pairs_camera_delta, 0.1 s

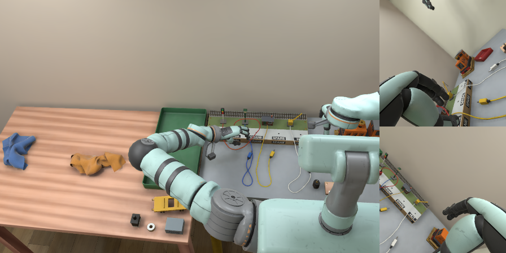R 412 2 1128, 11 64 76, 11 -77 63, 81, tips 13 -10 103, 18 89 104, 3 90 105. L 199 51 1389, 56 38 73, -76 59 28, 27, tips 13 -19 104, 17 -59 105, 3 -59 106. Camera 1236, -11 -63 -77

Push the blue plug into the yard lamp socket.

R: position x=+0 y=+0 z=+0 | L: position x=+7 y=+0 z=-2 rotation rx=+2.2 ry=+0.2 rz=+9.3 thumb thumb_x=+0 thumb_y=+0 thumb_z=+0 index index_x=+0 index_y=+0 index_z=+0 middle middle_x=+0 middle_y=+0 middle_z=+0
